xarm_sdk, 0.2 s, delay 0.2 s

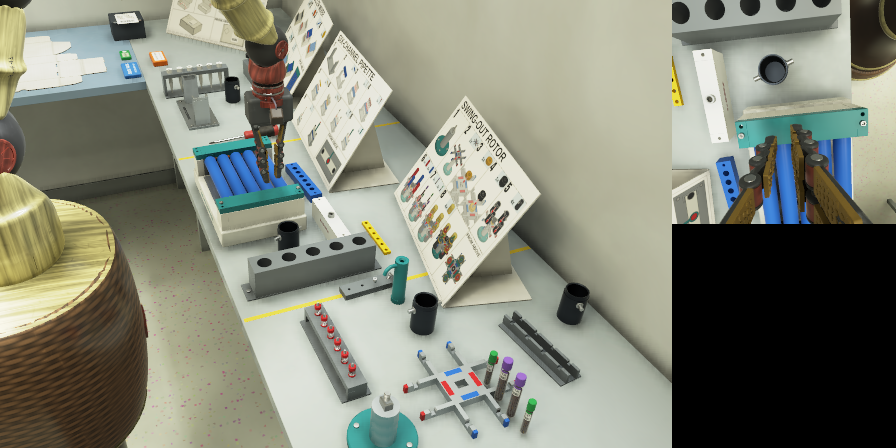R 521 300 167, -1 0 -100, -100 5 1, 16. Base. Camera 205 -851 886, 31 75 -59, 93 -36 3
arm.set_servo_cartesian([520.6, 300.0, 167.0, 179.7, -0.2, -92.7])
arm.set_gripper_position(104)
base.move(0.0, 0.0, 0.0)

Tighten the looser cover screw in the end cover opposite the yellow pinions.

arm.set_servo_cartesian([551.6, 302.6, 166.6, 179.8, 0.0, -62.2])
base.move(0.0, 0.1, 0.0)
